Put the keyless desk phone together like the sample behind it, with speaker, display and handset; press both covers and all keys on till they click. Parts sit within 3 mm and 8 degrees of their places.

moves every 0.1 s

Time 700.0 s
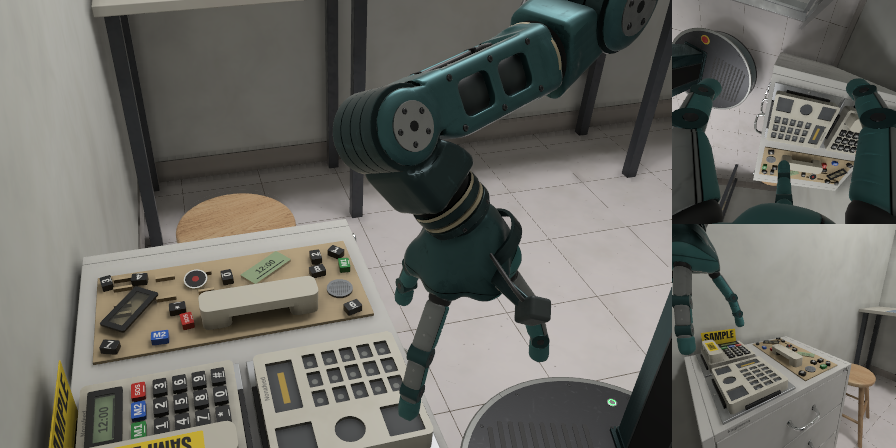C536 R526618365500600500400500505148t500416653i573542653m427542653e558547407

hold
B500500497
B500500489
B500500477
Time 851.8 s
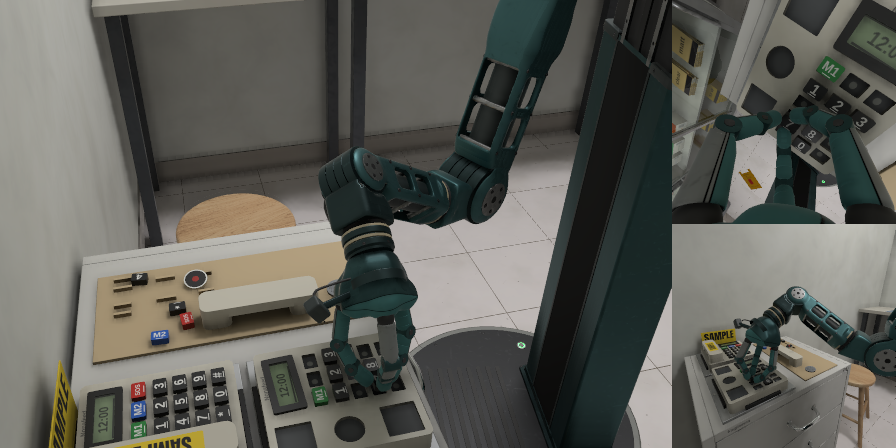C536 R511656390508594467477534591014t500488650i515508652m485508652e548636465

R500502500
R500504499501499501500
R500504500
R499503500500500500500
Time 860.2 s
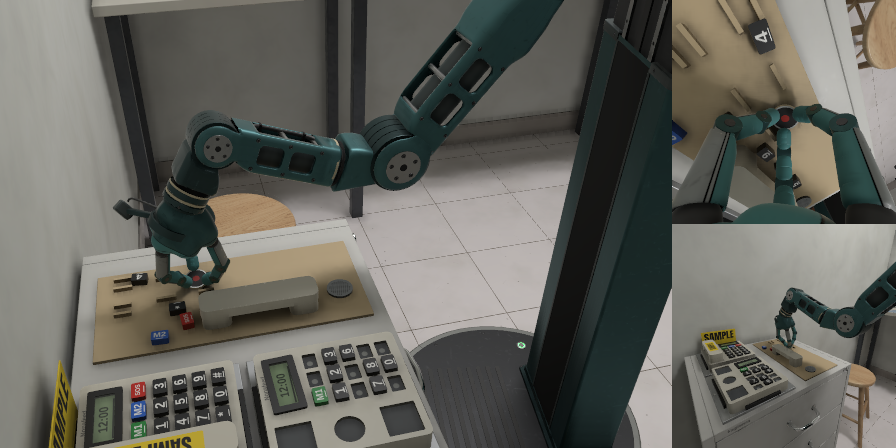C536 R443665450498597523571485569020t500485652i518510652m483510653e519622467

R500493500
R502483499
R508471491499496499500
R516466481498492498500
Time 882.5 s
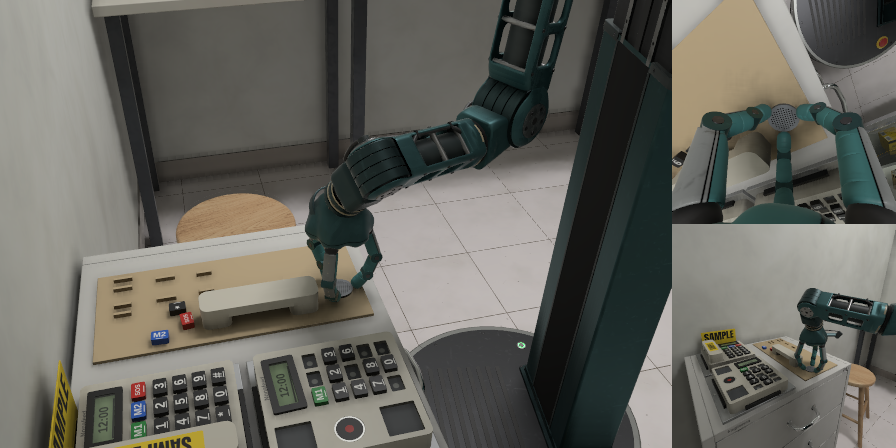C536 R499667447500600500568500427033t500475653i521512653m478512653e562610476

Rt500505500i495497500m505497500
Rt500502499i497498498m503498498
Rt500504497i493496496m507496496
Rt500507497i491495496m509495496
hold
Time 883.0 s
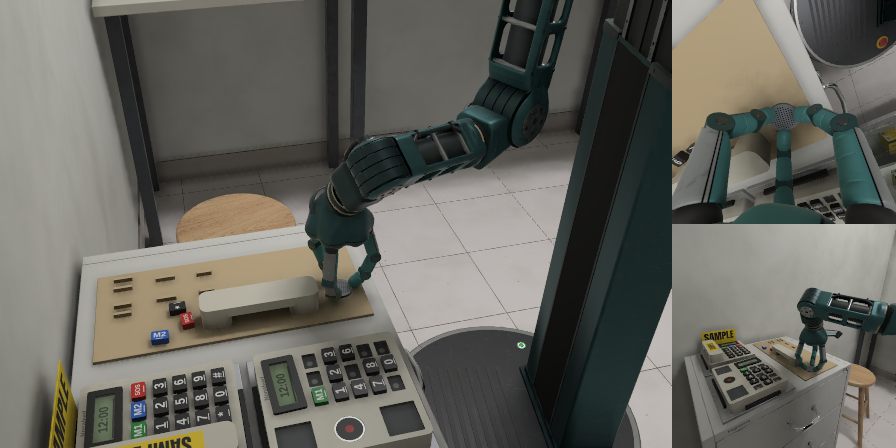C536 R499666447500600500568500427024t500480651i518510652m482511652e562610476

hold
Rt500504499
hold
R500500500
R500493500
R500483498
R500470487500499500500
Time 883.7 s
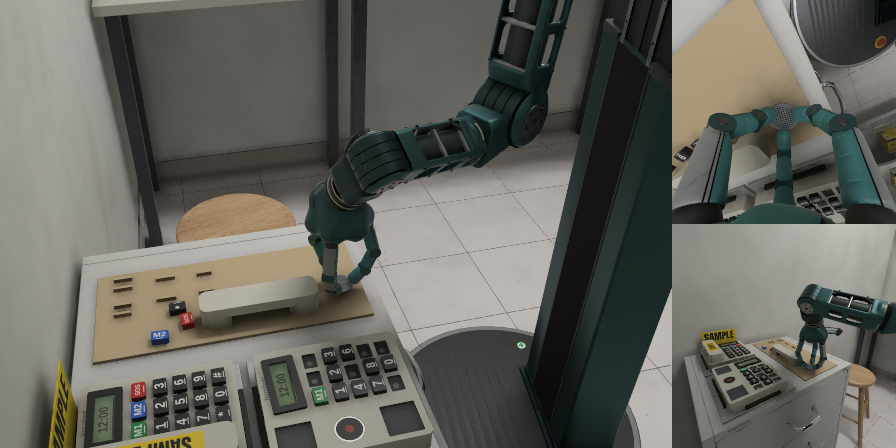C536 R499663446500600500568500427024t500480652i518510652m482510652e561610476

R501464474500497500500
R503474459500495500500
R503488447500494500500
R503496442500494500500
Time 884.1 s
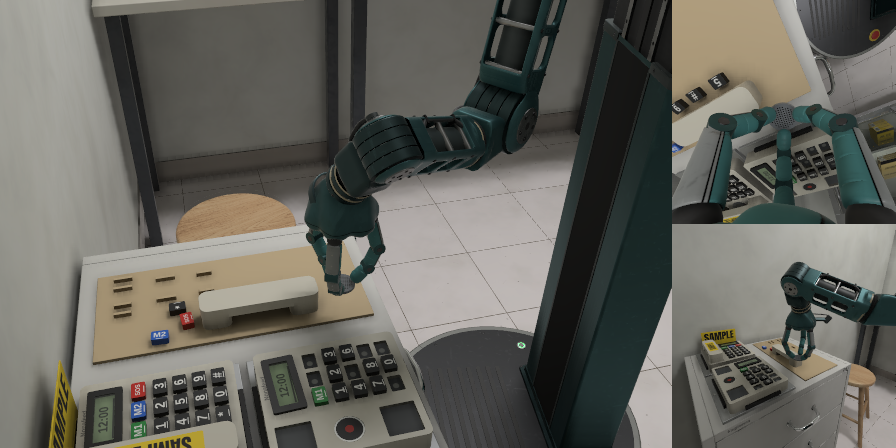C536 R500652429499600500573501431024t500480652i518510652m482510652e555608466

R503499441500493500500
R504500441500493500500
R504500441499493500500
R504500441499494499500
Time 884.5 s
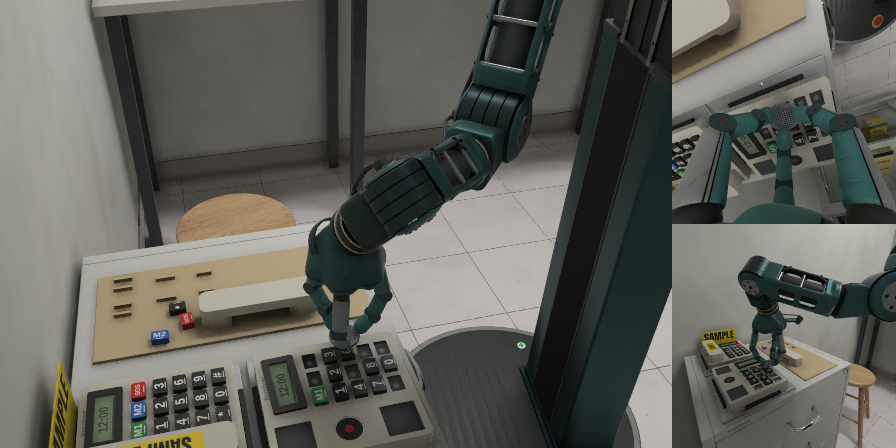C536 R501652403499600501579501439024t500480652i518510652m482510652e549601449

R503500441499494499500
R503501444500494500500
R503504451500494500500
R502510470499496500500
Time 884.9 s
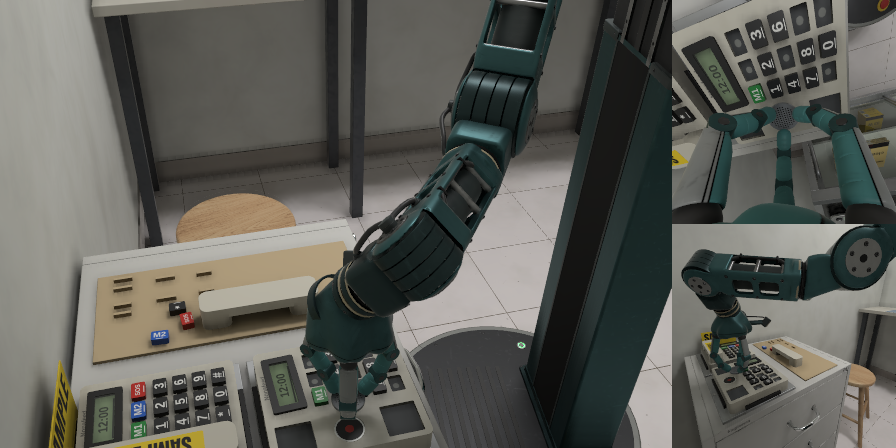C536 R502652381500600501584501446024t500480652i518510652m482510652e544586428

R501515489
R501512499
hold
hold
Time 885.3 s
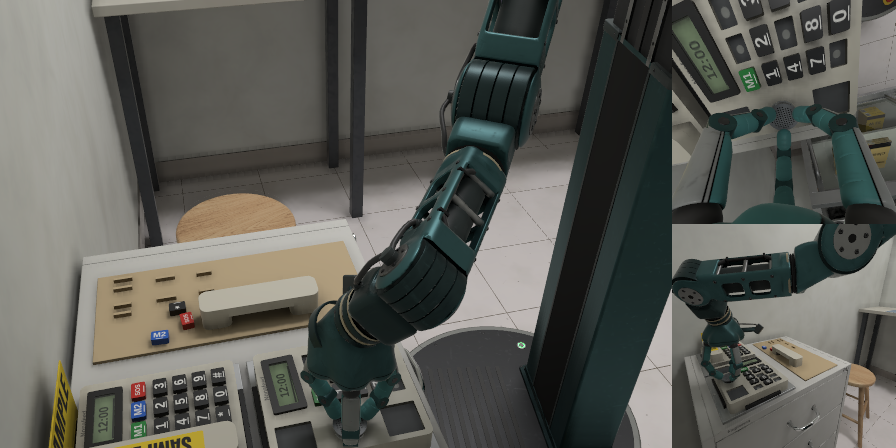C536 R502657376500600500585500448024t500480652i518510652m482510652e543583425

hold
R500502501
R500503502500499500500
R500503501
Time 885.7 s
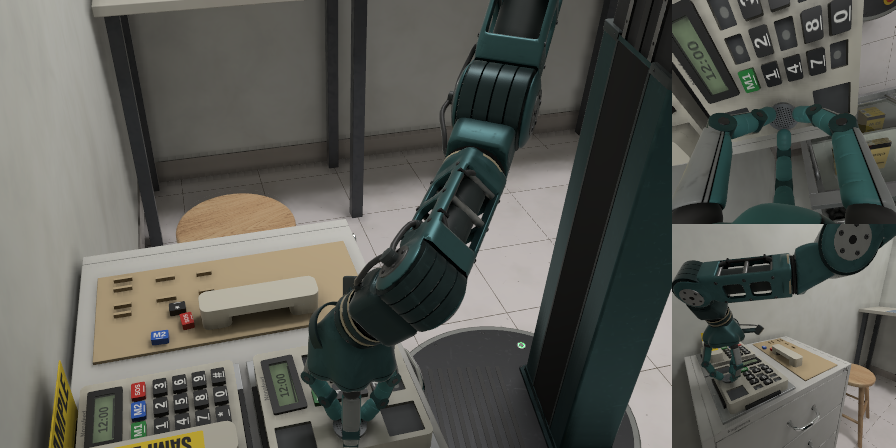C536 R502657376500600500585500448024t500480652i518510652m482510652e543583425

R500503501
Rt500502499i495497498m505497498
Rt500497500i501500499m499500499
Rt500494501i504503500m496502500
